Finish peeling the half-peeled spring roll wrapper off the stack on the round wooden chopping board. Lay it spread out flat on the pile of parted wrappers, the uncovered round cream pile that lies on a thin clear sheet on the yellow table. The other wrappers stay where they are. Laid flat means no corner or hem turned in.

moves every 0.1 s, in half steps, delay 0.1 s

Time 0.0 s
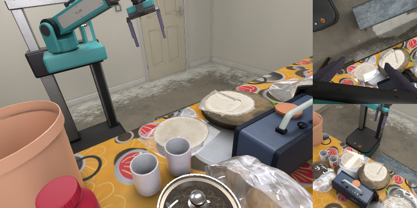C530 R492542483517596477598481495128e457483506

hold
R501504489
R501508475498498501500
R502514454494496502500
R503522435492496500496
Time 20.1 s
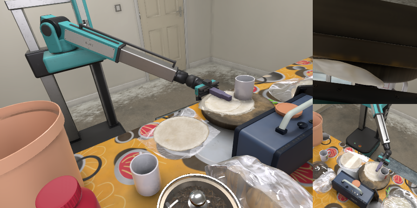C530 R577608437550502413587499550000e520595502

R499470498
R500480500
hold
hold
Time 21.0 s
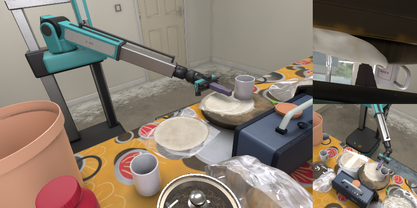C530 R576601438550504413587500550000e519588503

R494496510520500511500
R494496510522500512513
R493496512525500516500
R491498513530500519507
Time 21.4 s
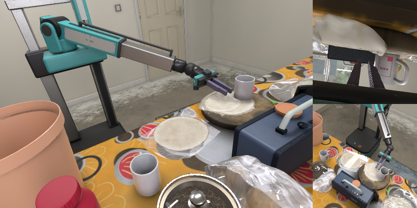C530 R575600439549519415587500550021e518578504

R491498513532500518500
R493500512532500518500
R494502514530500517500
R494502514527500515500
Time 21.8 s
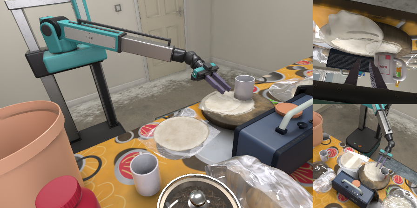C530 R574600442545542421587500550028e519563502

R491502513522500512500
R493504512518500512500
R495504512510500507500
R496502509507500504500
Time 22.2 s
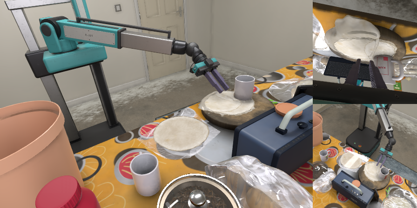C530 R572601445540559430587500550028e520554499

R494502508
R495502505
hold
hold
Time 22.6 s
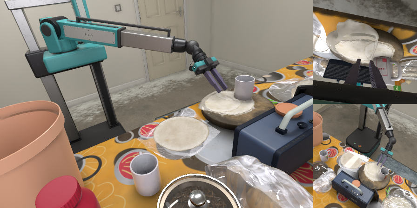C530 R571601447539562432587500550028e520552500

R500500500
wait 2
R500518500499500498497
R501534498501500498497
R503538497501500498500
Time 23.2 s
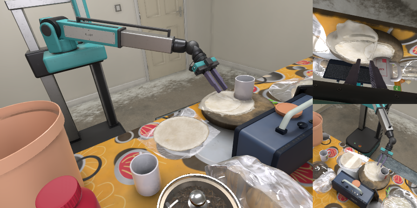C530 R571602447539561432587500550028e520554500

R501530498501500498500
R500518500
R500508500
hold
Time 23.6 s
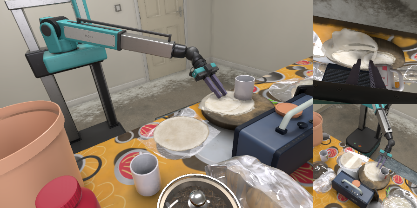C530 R571609447540561432587498550025e520559499

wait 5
R500502500
hold
R500504500
hold
hold
R500504500502500499490
R500504500502500499490
R500504500500500500490
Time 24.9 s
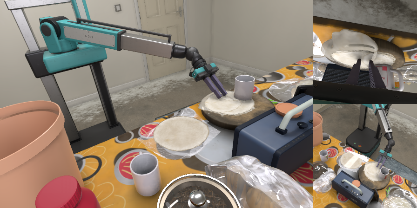C530 R571609447541561432587498550025e520560499

hold
R500504500502500501490
R500504500502500501492
R502504499500500500492
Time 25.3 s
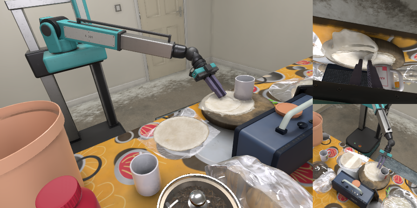C530 R571609447541561432587498550016e520560499

R499504498500500500495
hold
hold
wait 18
R502494501
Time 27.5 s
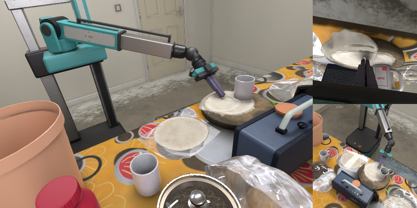C530 R572609447541561432587498550001e519560499

R503488503498500501500
R507482504496500501500
R508480506496502501500
R510478507
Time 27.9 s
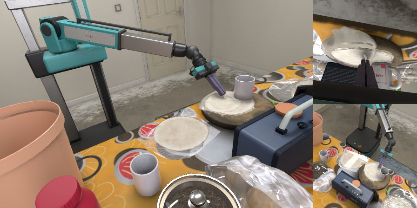C530 R573606447540560431587499550001e520558500

R513482509496500501500
R515484508
R515488508
R509492504
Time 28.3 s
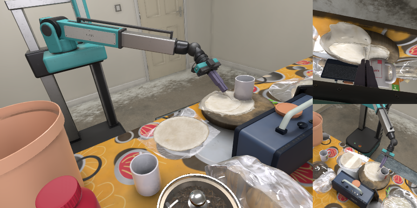C530 R575603449540559430587500550001e523556503

hold
hold
hold
R505502503
R510504506
